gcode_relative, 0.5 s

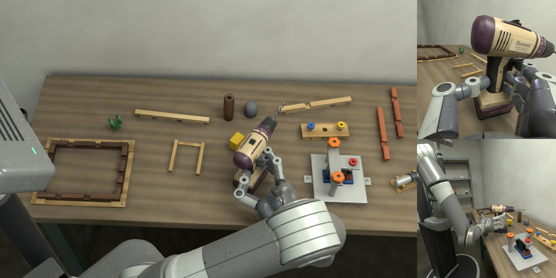R 482 129 95, 9 99 -5, 99 -8 15, 30, tips 0 -5 158, 30 67 182, 0 48 177, -30 49 179. Base. Camera -69 -349 1282, 38 43 -82, 74 -67 -1

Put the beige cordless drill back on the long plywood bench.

G91 G1 X0.3 Y0.3 Z-1.2 A0.1 B0.4 C-0.1 S79.1
M100 (thumb) 0.0 -29.1 11.9
M100 (index) 0.0 -7.9 -0.3
M100 (middle) 0.0 7.2 -0.5
M100 (ring) 0.0 3.2 -0.9
